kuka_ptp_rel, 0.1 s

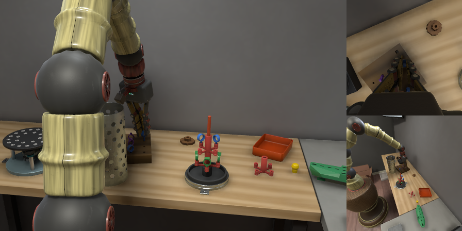R joints 12 17 20 90 -8 41 30, 660 -162 71, 18 -14 -97, -60 -80 0, 8. Torso joints 124. Base. Camera -527 -82 606, 91 -14 -38, -15 -99 0

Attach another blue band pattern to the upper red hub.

PTP_REL {A1 0.32, A2 -0.93, A3 -0.24, A4 0.44, A5 0.55, A6 0.50, A7 -1.76}
GRIP(0.4)
